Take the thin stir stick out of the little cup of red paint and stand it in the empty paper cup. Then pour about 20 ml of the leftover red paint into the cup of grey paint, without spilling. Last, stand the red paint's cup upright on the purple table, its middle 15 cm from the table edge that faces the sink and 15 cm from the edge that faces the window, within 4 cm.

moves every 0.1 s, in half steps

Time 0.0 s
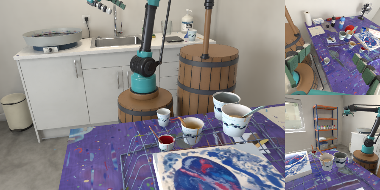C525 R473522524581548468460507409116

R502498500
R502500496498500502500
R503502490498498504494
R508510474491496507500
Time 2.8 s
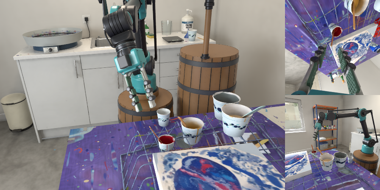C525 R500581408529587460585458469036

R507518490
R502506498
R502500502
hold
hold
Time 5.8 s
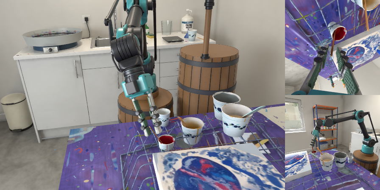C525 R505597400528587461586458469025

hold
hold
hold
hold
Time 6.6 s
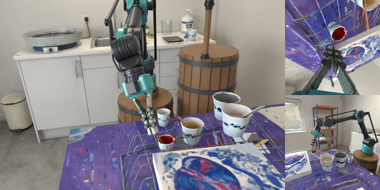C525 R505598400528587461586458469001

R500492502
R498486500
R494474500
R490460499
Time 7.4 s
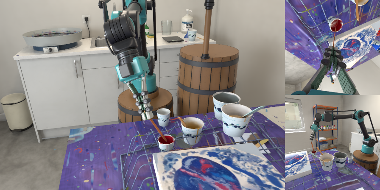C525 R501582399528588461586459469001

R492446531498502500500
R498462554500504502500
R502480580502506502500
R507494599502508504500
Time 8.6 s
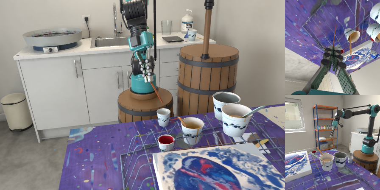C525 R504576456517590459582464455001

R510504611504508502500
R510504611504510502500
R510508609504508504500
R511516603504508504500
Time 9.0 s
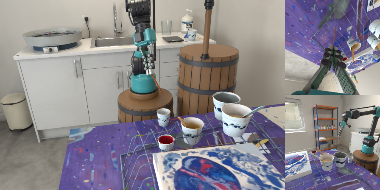C525 R506578479512591460580467449001

R509532591504508502500
R508548577504508502500
R506566563504506502500
R506576553504506502500
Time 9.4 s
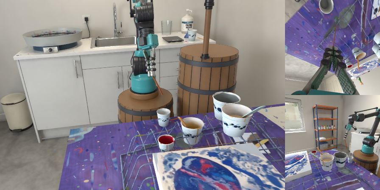C525 R508588496508592461577469444001

R507582547504506502500
R505580542502506502500
R503568538502506502500
R504552530
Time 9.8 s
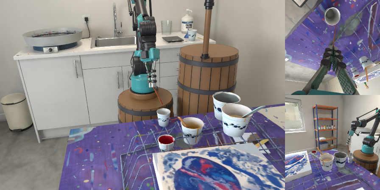C525 R508605505505592462575471441001

R503532518502502500500
R503514508502502500500
R502504504
hold
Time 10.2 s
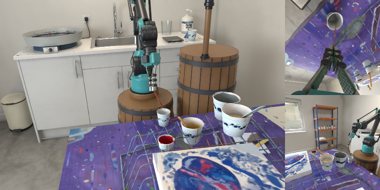C525 R509610508504593462574472439001

R500498500
hold
hold
hold
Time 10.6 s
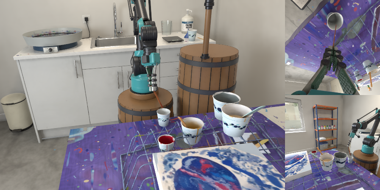C525 R509610508504593463574472439001

hold
R502500498
hold
hold
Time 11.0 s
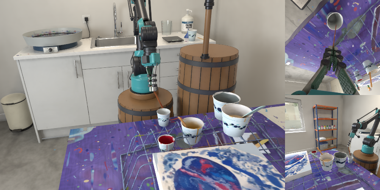C525 R509610507504593463574472439001

hold
R500504502
R502512502
R506528502
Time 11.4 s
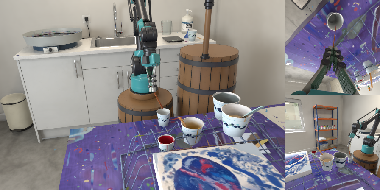C525 R509611508504593462574472439001

R510542503
R510554505
R512560505
R512558505
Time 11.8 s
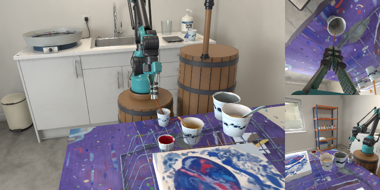C525 R511621508504592462574472439001

R510550505
R506538502
R506528502
R504516502
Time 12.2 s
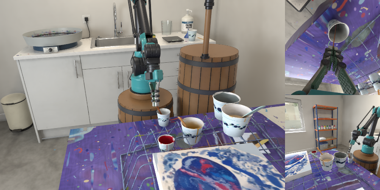C525 R512631509504592462574472439001

R502506500500500500532
R502500500
hold
hold
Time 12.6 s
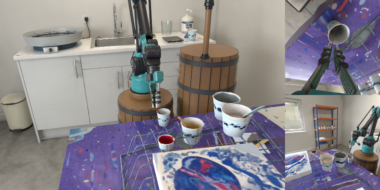C525 R513633509504592462574472439016

hold
hold
hold
hold
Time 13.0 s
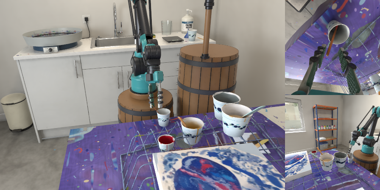C525 R513633509504593462574472439038

R500494502
R500486502
R500468504
R500448506
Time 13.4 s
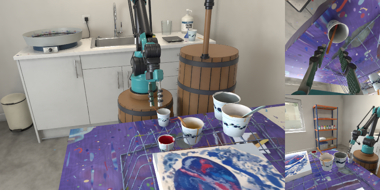C525 R513630509504593462574472439038

R500432502500504498500
R501422492502510494503
R500418474503518490500
R499418456503528486506
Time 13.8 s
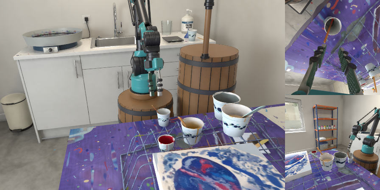C525 R513614508505593464569470434038

R500418442505534482500
R501422434505538480509
R499430424505540480500
R498442420506542478503
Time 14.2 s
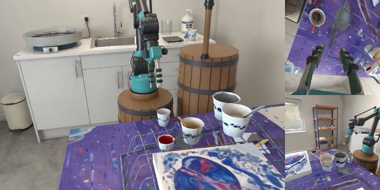C525 R512598494509594466544466417047

R496458412508544478500
R497472406508546478503
R497482398506546476500
R497486398506546476503
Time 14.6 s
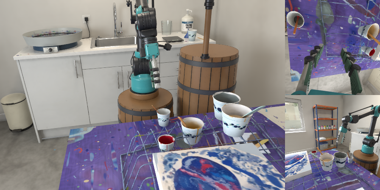C525 R512592474513594468509467406053

R495488397506546476500
R495488397506548476503
R495488399506548476500
R497486400508546476500
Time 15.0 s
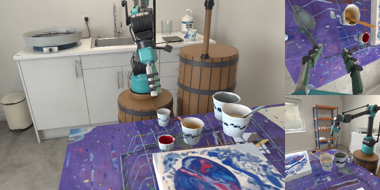C525 R510590452518593468470474408060

R497486400506546476503
R495486399506546476506
R495488399506546476500
R497490402506544476500
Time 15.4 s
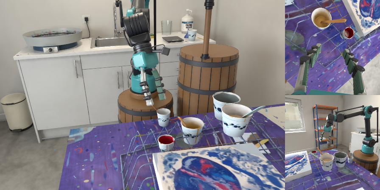C525 R509587430523591467438488423066

R500498410503540480500
R504508422503534484500
R508520442503522488500
R509528463500512494503
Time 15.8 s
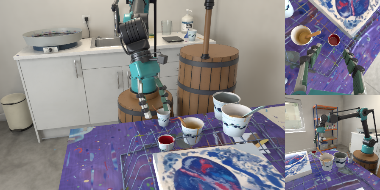C525 R510590413526590464420500440066

R507522482
R506512494
hold
hold
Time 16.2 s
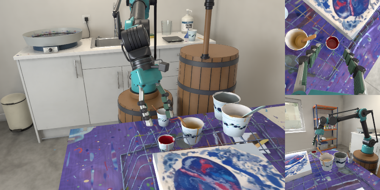C525 R511594410526589463419500442069

hold
hold
hold
hold
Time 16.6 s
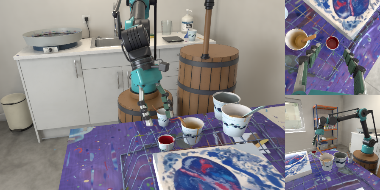C525 R511593410526589463419500442069

hold
R500496504
hold
hold
